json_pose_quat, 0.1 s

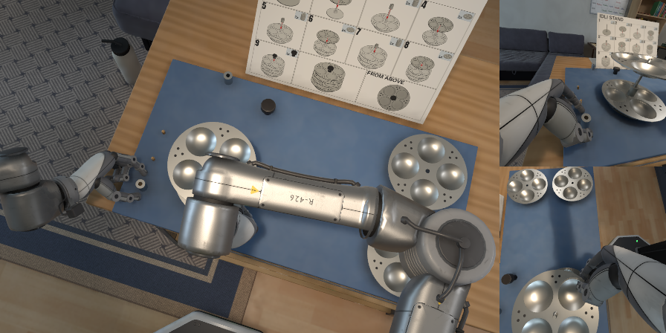R 498 53 139, 56 45 -70, -32 -66 -68, 0, tips 19 49 129, 22 62 133, 7 59 130, -11 43 72. L 491 254 33, 8 -64 -77, -99 -13 1, 21, tips 14 -25 134, 16 -77 135, 7 -47 80, -11 -44 71. Base. Camera 314 -44 1039, 27 8 -96, 30 -95 0
{"right": {"position": [0.498, 0.053, 0.139], "rotation": [0.319, -0.884, 0.260, -0.224], "gripper": 0.000, "thumb": [0.019, 0.049, 0.129], "index": [0.022, 0.062, 0.133], "middle": [0.007, 0.059, 0.130], "ring": [-0.011, 0.043, 0.072]}, "left": {"position": [0.491, 0.254, 0.033], "rotation": [0.228, 0.706, -0.619, 0.256], "gripper": 0.021, "thumb": [0.014, -0.025, 0.134], "index": [0.016, -0.077, 0.135], "middle": [0.007, -0.047, 0.080], "ring": [-0.011, -0.044, 0.071]}, "base": [0.000, 0.000, 0.000]}

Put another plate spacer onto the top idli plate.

{"right": {"position": [0.497, 0.052, 0.120], "rotation": [0.320, -0.883, 0.260, -0.225], "thumb": [0.026, 0.081, 0.107], "index": [0.022, 0.044, 0.124], "middle": [0.005, 0.043, 0.120]}, "left": {"position": [0.491, 0.253, 0.034], "gripper": 0.013, "thumb": [0.015, -0.031, 0.134], "index": [0.016, -0.070, 0.135], "middle": [0.007, -0.047, 0.079]}}
